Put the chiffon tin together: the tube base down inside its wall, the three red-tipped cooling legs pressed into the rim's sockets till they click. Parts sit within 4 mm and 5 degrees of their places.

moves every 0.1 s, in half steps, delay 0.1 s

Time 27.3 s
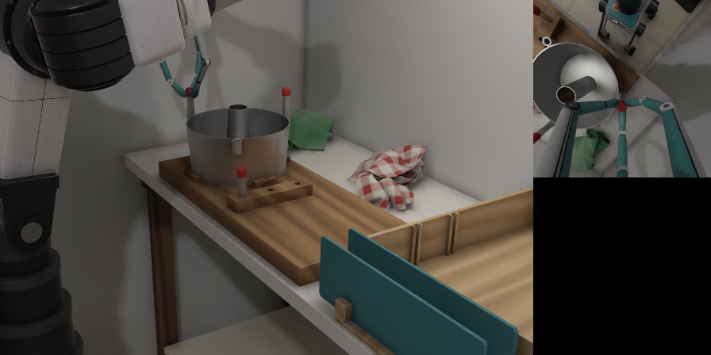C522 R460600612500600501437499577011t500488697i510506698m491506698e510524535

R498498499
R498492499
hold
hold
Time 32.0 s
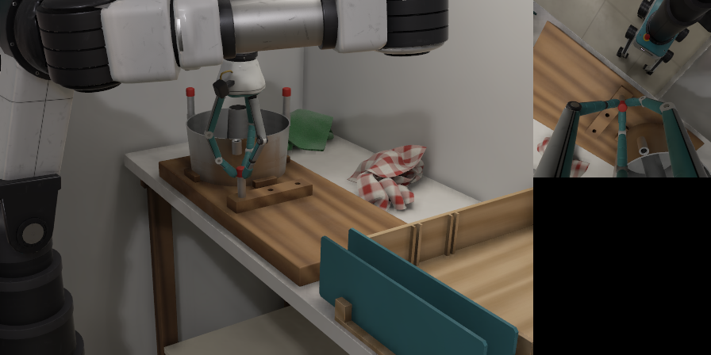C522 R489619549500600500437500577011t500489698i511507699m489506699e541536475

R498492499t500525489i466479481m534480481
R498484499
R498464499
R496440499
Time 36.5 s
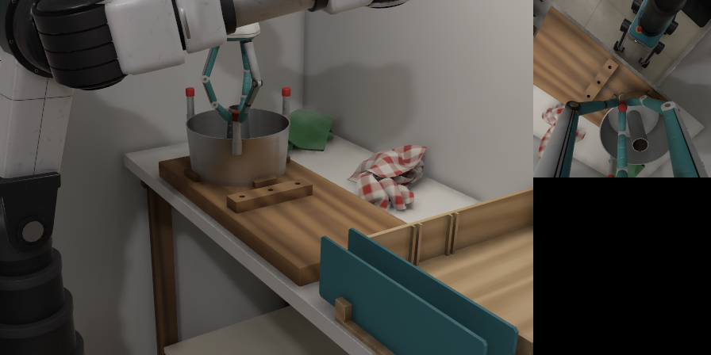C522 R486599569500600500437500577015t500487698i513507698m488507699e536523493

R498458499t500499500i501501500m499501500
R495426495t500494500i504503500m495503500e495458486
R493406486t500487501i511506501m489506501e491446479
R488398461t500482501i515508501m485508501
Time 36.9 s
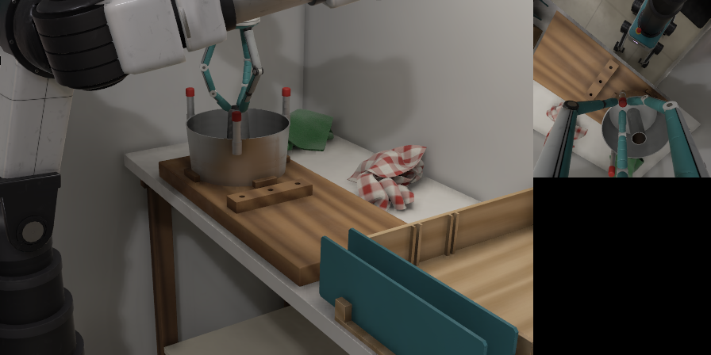C522 R486592569500600500437500577023t500482698i516510699m485509699e535521492

R483404433t500481501i516509501m483509501
R477420409t500482500i516509500m483509500
R475436400t500482500i515509500m484509500
R478454413t500483500i515509500m485509500
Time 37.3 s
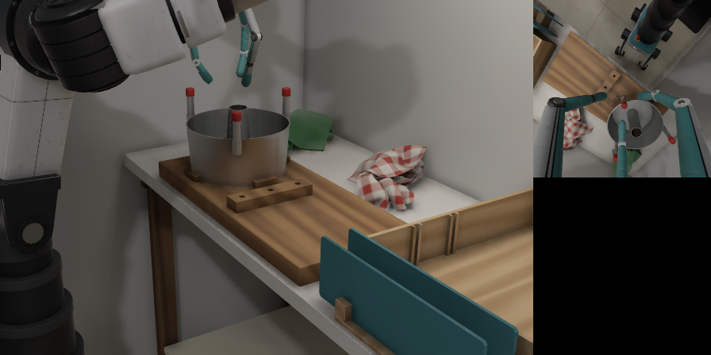C522 R484577558501600501437500577071t500458699i536521700m464521700e534512484

R482468435t500485500i513508500m486508500
R487482463i509505500
R492492483
hold
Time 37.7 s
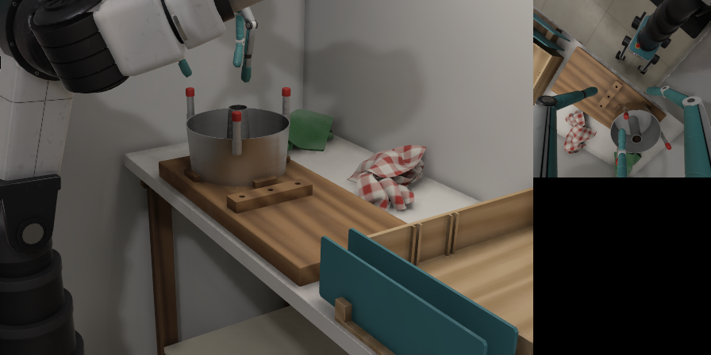C522 R481572548500600501436500577107t500440699i552530700m448530700e535508475

hold
hold
hold
hold
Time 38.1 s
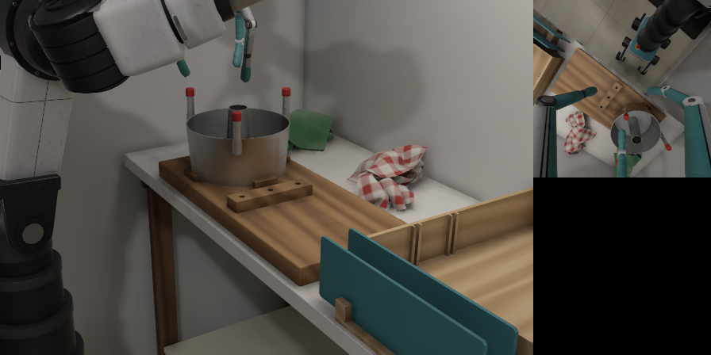C522 R481572547500600500437500577108t500440699i552530700m448530700e534508474

hold
hold
hold
hold
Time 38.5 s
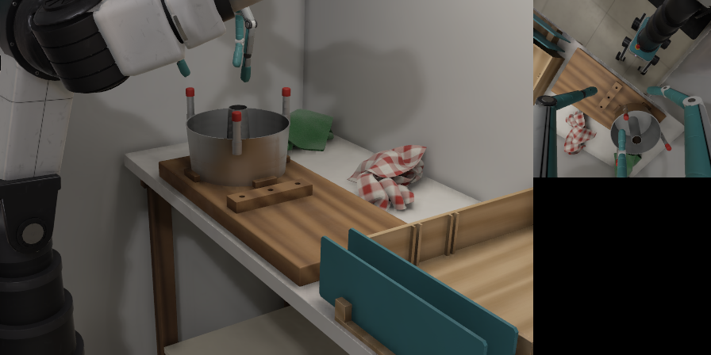C522 R481572547500600500437500577108t500440699i552530700m448530700e534508475

done
